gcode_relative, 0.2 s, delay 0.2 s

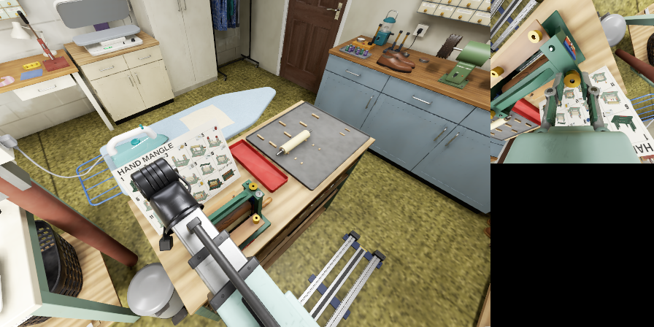R 17 526 217, 0 0 -100, -86 51 0, 29. Base. Head 50 50. Camera 4 229 778, 41 49 -77, 77 -64 0

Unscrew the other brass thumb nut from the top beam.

G91 G1 X0.0 Y0.0 Z0.0 A0.0 B0.0 C-25.4 S41.2
